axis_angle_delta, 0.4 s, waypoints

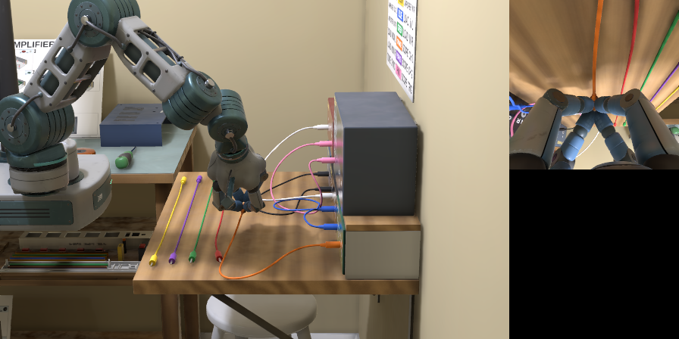R 482 -107 63, 8 60 -80, -63 65 42, 5, tips 0 -14 155, 14 0 155, 0 10 153, -9 0 153. Base. Camera 567 -1697 604, -4 96 -29, 100 3 -2

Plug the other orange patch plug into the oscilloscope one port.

position: 0.5 -0.5 2.8; rotation: -0.07 0.06 -1.00 2.6; gripper: 0.0; thumb: 0.0 0.8 -0.4; index: -1.4 0.0 -0.7; middle: 0.0 -1.0 -0.6; ring: 1.0 0.0 -0.6
base: 0.0 0.0 0.0
